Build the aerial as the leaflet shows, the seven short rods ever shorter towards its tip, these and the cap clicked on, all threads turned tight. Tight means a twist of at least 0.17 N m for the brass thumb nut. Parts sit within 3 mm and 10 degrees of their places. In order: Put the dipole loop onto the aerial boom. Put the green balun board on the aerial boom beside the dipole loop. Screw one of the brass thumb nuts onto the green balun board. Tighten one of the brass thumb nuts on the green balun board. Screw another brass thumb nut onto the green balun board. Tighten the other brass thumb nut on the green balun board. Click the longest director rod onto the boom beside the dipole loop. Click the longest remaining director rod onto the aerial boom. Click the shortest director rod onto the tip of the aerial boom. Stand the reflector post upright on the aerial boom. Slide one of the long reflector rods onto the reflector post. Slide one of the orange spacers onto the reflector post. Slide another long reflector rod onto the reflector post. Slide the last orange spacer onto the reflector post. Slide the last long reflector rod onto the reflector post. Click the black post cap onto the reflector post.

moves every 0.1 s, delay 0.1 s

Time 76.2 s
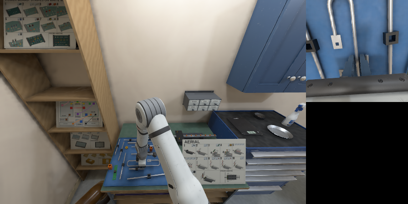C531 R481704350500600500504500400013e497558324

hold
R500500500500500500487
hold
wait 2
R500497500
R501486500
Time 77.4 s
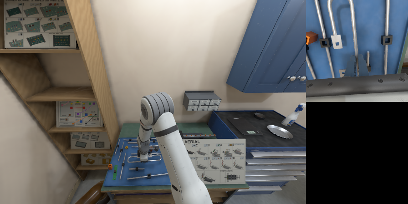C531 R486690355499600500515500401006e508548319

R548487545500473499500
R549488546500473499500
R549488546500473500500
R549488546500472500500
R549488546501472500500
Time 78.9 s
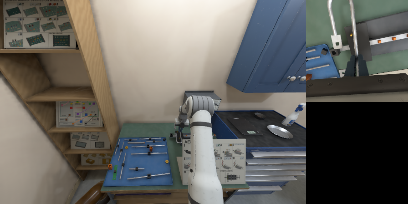C531 R563677412500600499600500497006e552565339

R510520503
R502513500501498499500
hold
R499500500500500500500
R499500500
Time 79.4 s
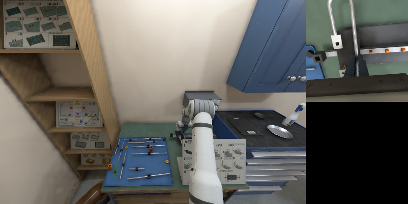C531 R568683413500600500600500504006e554569341

hold
R500502499
R500506500500500499500
R500509500500500498500
R500509500
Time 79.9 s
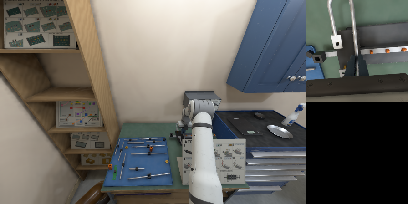C531 R567685414501600500600499504006e554570342

R500508499
R500509500
R500510500
R500510500
R500508499
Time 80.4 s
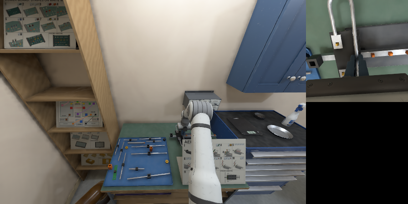C531 R567689413502600500600498504006e554572343

hold
hold
R500501500500500500518
hold
hold
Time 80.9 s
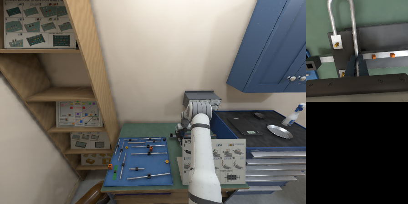C531 R567691414502600500600498504006e554573344

hold
hold
R499500500
R499498500
R499487500
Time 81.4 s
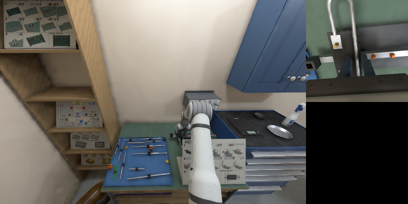C531 R567691413501600500600499504024e554573344

R497475499
R488468493
R476470486
R460482479500499500500
R449495473500498500500
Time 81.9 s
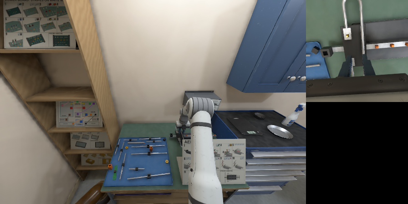C531 R558679409502600500600498504024e548562337

R443503469
R442504469500498501500
R441504469500498501500
R441505468
R441505468499498500500
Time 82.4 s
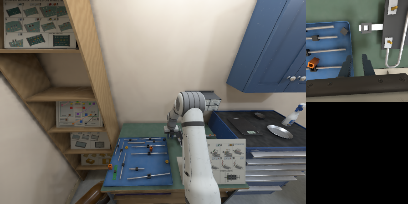C531 R532681394501600501600499507024e536555332

R442504468
R442504469500498501500
R441504469500498501500
R441505468
R441505468499498501500
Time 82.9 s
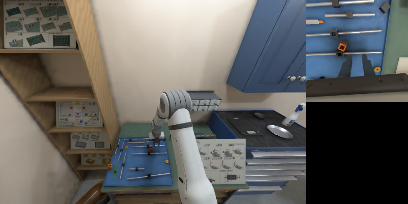C531 R503683378501600500599499511024e519551326

R442505468500498501500
R442504469500498501500
R441504469
R441505469499498501500
R441505468
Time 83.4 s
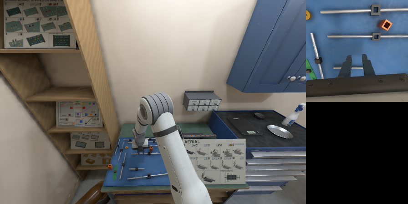C531 R473686362501600500599499513024e502550318

R441505468500498501500
R441505469500498501500
R442505469
R444505470499498500500
R449506473
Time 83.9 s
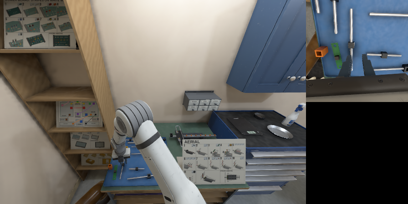C531 R441689344501600500599499517024e482555308

R465511481500499501500
R482514491
R495510497
hold
R500500500
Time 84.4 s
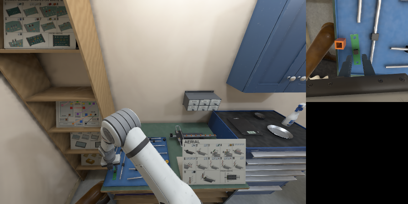C531 R431693338500600500598500518024e475560306

hold
hold
hold
R499508501
R498515502500499500500
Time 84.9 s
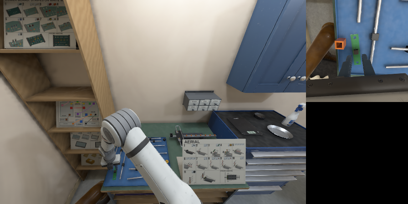C531 R431694339500600500598500518024e474560306

R498519501
R499517501
R500515500
R500513500
hold
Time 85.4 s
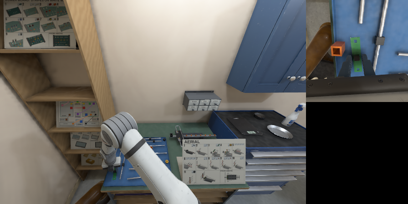C531 R431703339500600500598500519024e471566309

R500502500
R500500500
hold
hold
R500499500500500500476
hold
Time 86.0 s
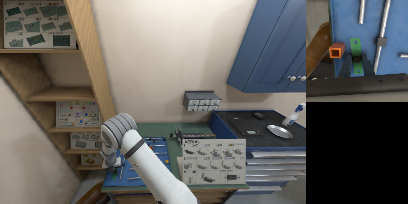C531 R431703339500600500598500519024e471567309

hold
hold
hold
hold
R501493500
R502481500
